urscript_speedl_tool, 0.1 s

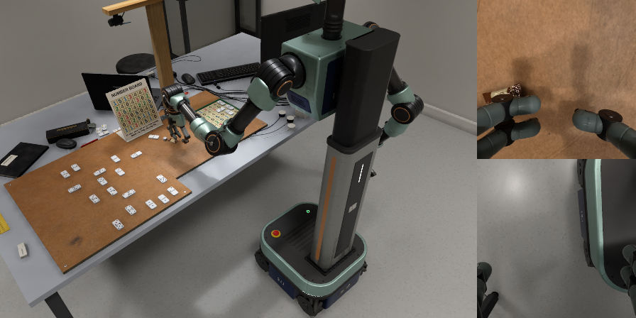R 570 1346 1396, 0 100 0, -83 0 -55, 126, tips 0 -75 146, 12 74 147, -12 74 147. L -286 1005 1340, 2 100 -3, 68 -3 -73, 27, tips 0 23 129, 12 -22 131, -12 -22 131. Base. Camera 1793, -2 64 77, 100 3 0

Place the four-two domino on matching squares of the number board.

speedl(in_tool([0.002, 0.003, -0.002, 0.00, 0.00, 0.00]), a=5) # right
rq_move(0) # right
set_thumb([0.000, 0.000, 0.000]) # right
set_index([0.000, 0.000, 0.000]) # right
set_middle([0.000, 0.000, 0.000]) # right
speedl(in_tool([-0.220, 0.070, 0.000, 0.00, 0.00, 0.00]), a=5) # left
rq_move(200) # left
set_thumb([0.000, 0.000, 0.000]) # left
set_index([0.000, 0.000, 0.000]) # left
set_middle([0.000, 0.000, 0.000]) # left
set_base([0.000, 0.000, 0.00])
